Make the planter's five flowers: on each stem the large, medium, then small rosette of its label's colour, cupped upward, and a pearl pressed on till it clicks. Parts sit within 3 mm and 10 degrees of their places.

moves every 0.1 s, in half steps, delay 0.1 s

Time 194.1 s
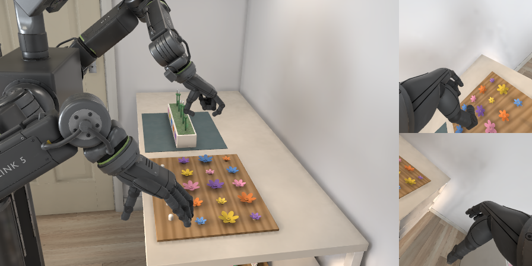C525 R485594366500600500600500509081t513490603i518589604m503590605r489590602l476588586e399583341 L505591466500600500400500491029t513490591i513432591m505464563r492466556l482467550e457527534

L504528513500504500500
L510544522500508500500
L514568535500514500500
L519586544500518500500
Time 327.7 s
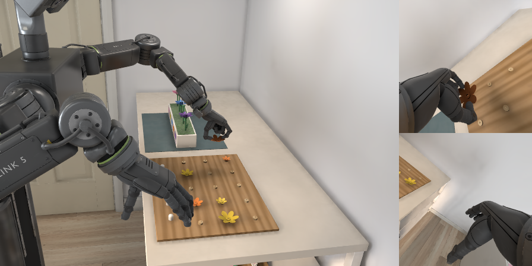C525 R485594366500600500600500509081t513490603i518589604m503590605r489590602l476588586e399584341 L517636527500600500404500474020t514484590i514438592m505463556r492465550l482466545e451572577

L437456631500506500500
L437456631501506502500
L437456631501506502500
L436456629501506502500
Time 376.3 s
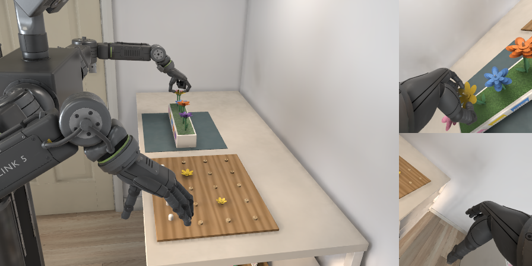C525 R485594366500600500600500509081t513490603i518589604m503590605r489590602l476588586e399584341 L480630625500600500402500482021t513484590i514437592m505463557r492466551l482466546e388581598

Li499494500m500500504
Li500497500r500500502l500501502
Li500499500l500500501
hold
Ll500500501
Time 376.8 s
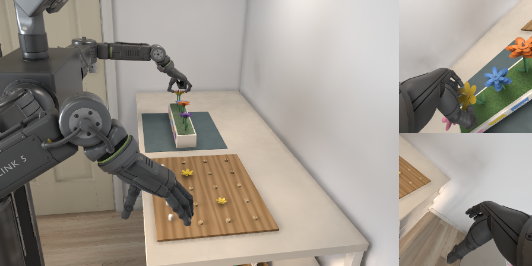C525 R485594366500600500600500509081t513490603i518589604m503590605r489590602l476588586e399584341 L480630625500600500402500482030t513490591i513431591m505464562r492466555l482468549e388581598

L500496500
Ll500499501
hold
L497494499
L497490499
L498478494
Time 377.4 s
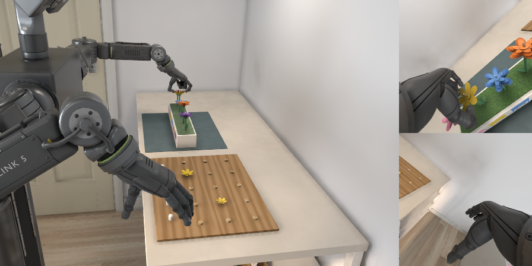C525 R485594366500600500600500509081t513490603i518589604m503590605r489590602l476588586e399584341 L481629625500600500402500482030t513490591i513431591m505464562r492466555l482467550e388581598

L499462485
L503450465
L505444439
L510450410500502500500e490510497
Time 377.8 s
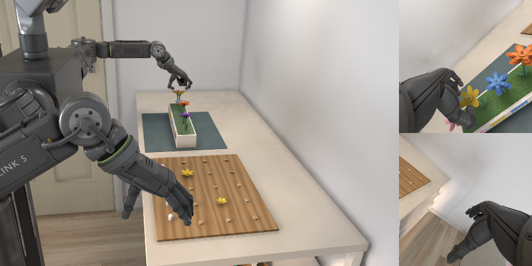C525 R485594366500600500600500509081t513490603i518589604m503590605r489590602l476588586e399584341 L481625623500600500402500482030t513490591i513431591m505464562r492466555l482467550e387581598

L512462384500504500500
L514476366500506500500
L516490353500508500500
L516498349500510500500
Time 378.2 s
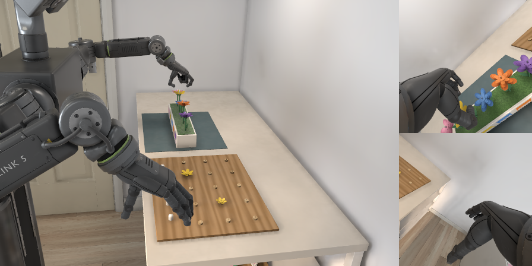C525 R485594366500600500600500509081t513490603i518589604m503590605r489590602l476588586e399584341 L483618607500600500401500483030t513490591i513431591m505464562r492466555l482467550e386582597

L518506346498512501500
L516512347498512501500
L516520347498512501500
L516530349498512501500
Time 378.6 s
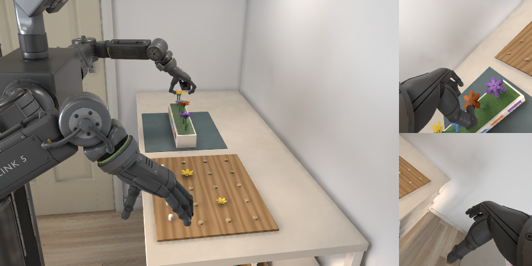C525 R485594366500600500600500509081t513490603i518589604m503590605r489590602l476588586e399584341 L486618583500600501401500488030t513490591i513431591m505464562r492466555l482467550e390580598

L515540351498512501500
L516552355498512501500
Re502500499 L513560358497512499500e605472492
L515566362497512499500
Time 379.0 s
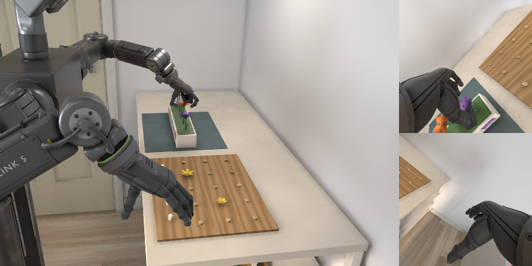C525 R485594366500600500600500509081t513490603i518589604m503590605r489590602l476588586e399584341 L488624559499600501400499495030t513490591i513431591m505464562r492466555l482467550e401575598

L513568365497512499500
L513570365498512501500
L513572365498510501500
L513572371499510498500
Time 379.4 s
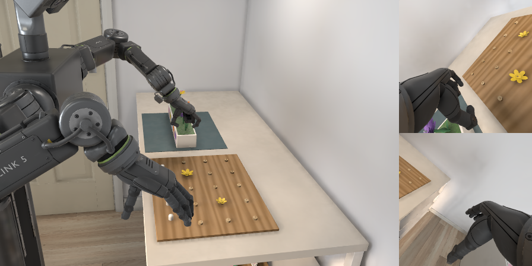C525 R485594366500600500600500509081t513490603i518589604m503590605r489590602l476588586e399584341 L491635538499600501400499501030t513490591i513431591m505464562r492466555l482467550e421572595

L511570378e631524431
L509566396499506498500
L507558413
L505548439
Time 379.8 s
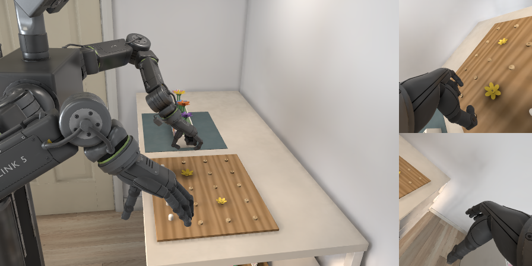C525 R485594366500600500600500509081t513490603i518589604m503590605r489590602l476588586e399583341 L493646517500600501400500505030t513490591i513431591m505464562r492466555l482467550e443575584

L502534461
L500520481
hold
hold
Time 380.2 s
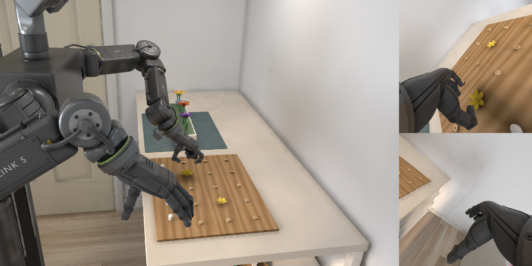C525 R485594366500600500600500509081t513490603i518589604m503590605r489590602l476588586e399583341 L494653509500600501400500506030t513490591i513431591m505464562r492466555l482467550e450580578

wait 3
L499500503
L499500504
hold
hold
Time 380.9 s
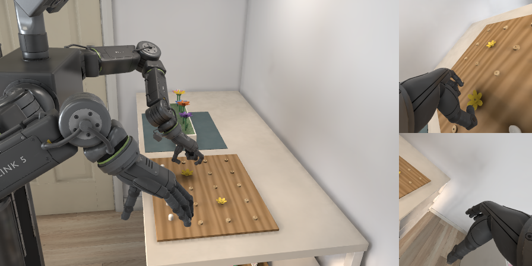C525 R485594366500600500600500509081t513490603i518589604m503590605r489590602l476588586e399583341 L494654509500600500400500506030t513490591i513431591m505464562r492466555l482467550e451580578

hold
hold
L499512503t500498500i500501500
L499526503t500496500i500504500m500500499r500500499l500500499
L499538503t500498500i500502500m499500500r500501500l500501500
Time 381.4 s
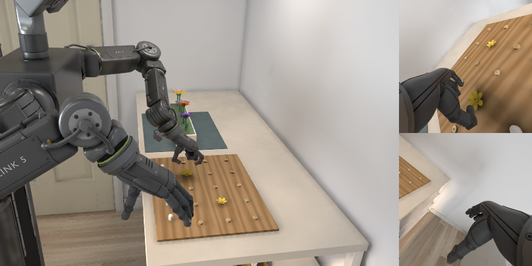C525 R485594366500600500600500509081t513490603i518589604m503590605r489590602l476588586e399583341 L494654509500600501400500506029t512489591i513432591m505464562r492466555l482467550e450580578

L499544503t501498500i500502500m499500500l501500500
L499538503t501496499i500503499m500500498r500500499l500500499
L497530503t501500500i500501500m501500500r500500501l500499500
L496518501t500501500r500500501l500500501
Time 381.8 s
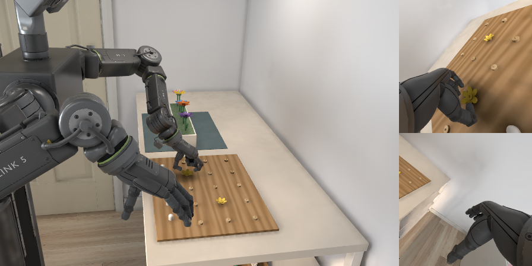C525 R485594366500600500600500509081t513490603i518589604m503590605r489590602l476588586e399583341 L494661509500600500400500506023t513485590i513435591m505463561r492466555l482467549e451584577

Ll500500501
L498502501
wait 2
Lt501496500i501505500
hold
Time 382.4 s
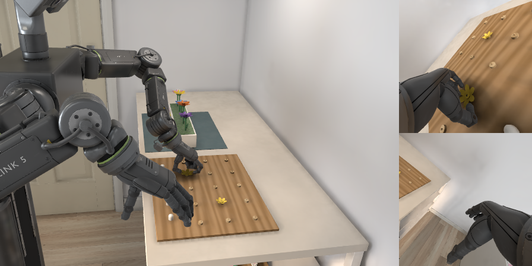C525 R485594366500600500600500509081t513490603i518589604m503590605r489590602l476588586e399583341 L494663509500600500400500506025t513487590i513435591m506464562r492466556l482467550e451586577

Lt501496500i501505500
Li500505500
Lt500498500
Lt500498500i500501500
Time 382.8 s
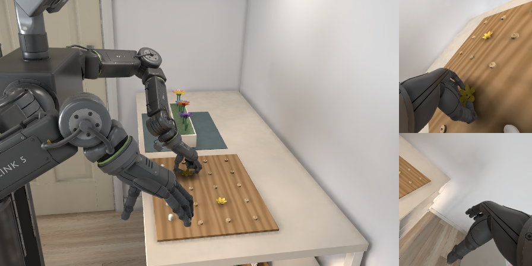C525 R485594366500600500600500509081t513490603i518589604m503590605r489590602l476588586e399583341 L494663509500600500400500506017t514482590i514441591m506464562r492466556l482467550e451586577

Lt499500499i500501499r500500499
Lt500497499i501504499m500500498r500500498l500500498
L501498502m500500497r500500497
L498496501l501500498
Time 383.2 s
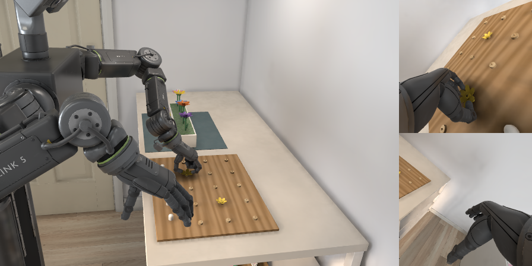C525 R485594366500600500600500509081t513490603i518589604m503590605r489590602l476588586e399583341 L494663509500600501400500506017t514482590i514442591m506464562r492466555l482467550e451586577

L499492503t500497499i500505499m500500497r500500498l501500498e502492499
L499486503r500500498e501488502
L498476507t500497499m500500498l500500498e496480508
L496460514e488472515
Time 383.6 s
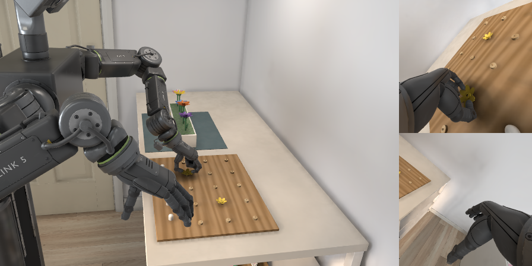C525 R485594366500600500600500509081t513490603i518589604m503590605r489590602l476588586e399584341 L494662510500600501400500506016t514481591i514442592m506463558r492467552l483467547e451585577

L494442532m500499498r499499499l500499499e470464529
L491426554500498500500e448450547
L489418580500496500500
L485414600498494501500r500499499l500500499
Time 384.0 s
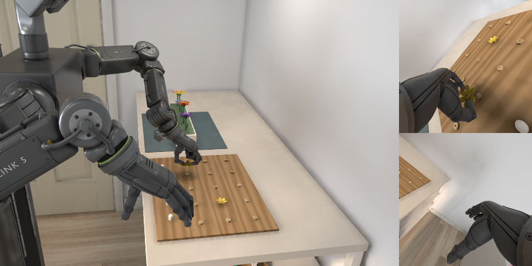C525 R485594366500600500600500509081t513490603i518589604m503590605r489590602l476588586e399584341 L494654513500600501400500506016t514481591i514442592m506463556r491466551l482466546e447579581

L484414615498494501500
L483416624500492500500
L482418628500492500500
L481420631500490500500
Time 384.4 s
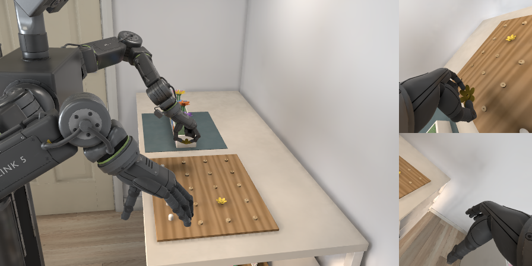C525 R485594366500600500600500509081t513490603i518589604m503590605r489590602l476588586e399583341 L492640530500600500400500503016t514481591i514442592m506462555r492465550l482466545e429573592

L481424631500490500500
L480428634500490500500
L481434637500490500500
L480442640501490502500
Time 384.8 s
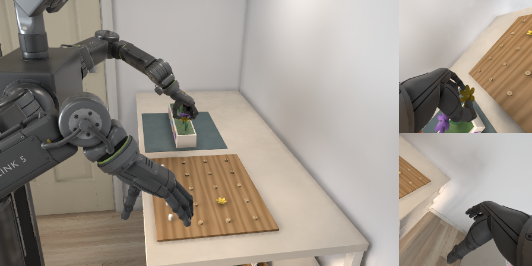C525 R485594366500600500600500509081t513490603i518589604m503590605r489590602l476588586e399583341 L490628551500600500400500497016t514481591i514442592m506462555r492465550l482466545e407574598

L479452644503490501500
L478462647503490501500e432528493
L479470649502490499500e443530494
L479476651502490499500e456528494
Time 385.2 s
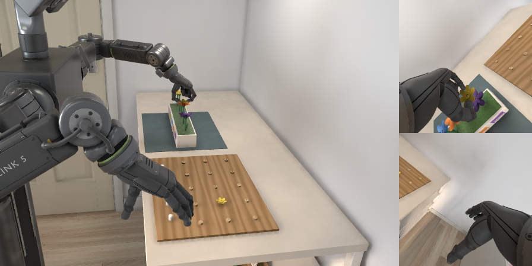C525 R485594366500600500600500509081t513490603i518589604m503590605r489590602l476588586e399583341 L487620574500600500400499492016t514481591i514442592m506462555r492465550l482466545e393578598

L479482651500490500500
L479484651502490499500
L480488646502490499500
L479494638
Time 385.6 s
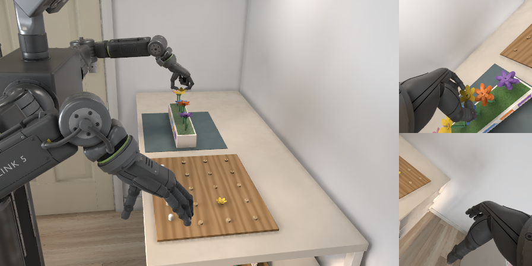C525 R485594366500600500600500509081t513490603i518589604m503590605r489590602l476588586e399584341 L484616598500600499401500487016t514481591i514442592m506462555r492465550l482466545e387582598

L482500622502494499500
L486504602
L490508575
L493508549
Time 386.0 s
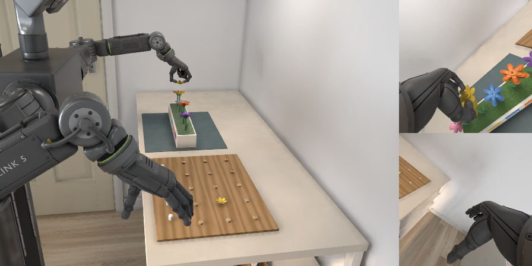C525 R485594366500600500600500509081t513490603i518589604m503590605r489590602l476588586e399584341 L481616619500600499401500483016t514481591i514442592m506462555r492465550l482466545e387581598

L496506527
hold
hold
hold
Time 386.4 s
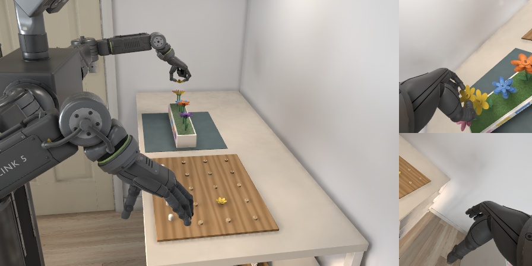C525 R485594366500600500600500509081t513490603i518589604m503590605r489590602l476588586e399584341 L481617625500600500401500483016t514481591i514442592m506462555r492465550l482466545e388580598

hold
hold
hold
L497498497
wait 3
